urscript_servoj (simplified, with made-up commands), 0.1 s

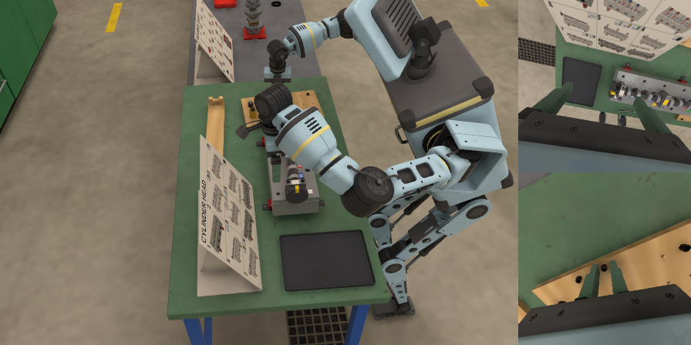R joints 102 74 -88 91 -95 78 115, 475 -505 33, 0 -1 -100, -99 13 0, 20. L joints 130 32 -73 80 -83 115 -130, 550 212 338, 0 0 -100, 0 -100 0, 110. Torso joints 405. Base. Camera 618 1098 1229, -2 -69 -72, -100 7 -4
right: servoj([1.7809, 1.2972, -1.5380, 1.5938, -1.6553, 1.3574, 2.0019])
right: rq_move(209)
left: servoj([2.2620, 0.5652, -1.2728, 1.3882, -1.4459, 2.0116, -2.2613])
left: rq_move(0)
set_torso([0.405])
set_base([0.000, 0.000, 0.0000])

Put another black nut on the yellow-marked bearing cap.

right: servoj([1.7806, 1.2971, -1.5375, 1.5939, -1.6554, 1.3578, 2.0108])
right: rq_move(255)
set_base([0.000, 0.000, -0.0001])
